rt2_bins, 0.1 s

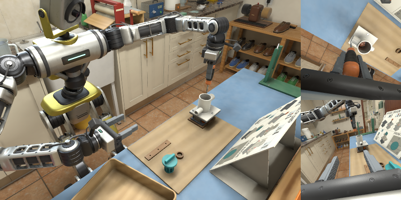R 423 -3 988, 0 100 -6, 100 0 0, 65. L 464 427 1029, 0 0 -100, 32 -95 0, 29. Base. Camera 881 -318 1494, -59 55 -60, 69 73 -1

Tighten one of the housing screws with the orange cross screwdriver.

0 128 128 128 128 128 128 104 128 128 128 128 128 171 211 128 128 128
